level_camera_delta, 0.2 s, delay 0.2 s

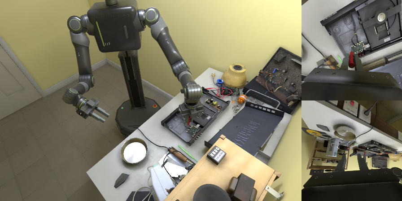R -304 655 528, 79 51 -33, 27 19 94, 35. L 147 714 526, 0 100 0, 98 0 22, 16. Camera 846, -6 72 69, 100 9 0

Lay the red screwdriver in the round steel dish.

R500500500500500500500 L500509501500476500485
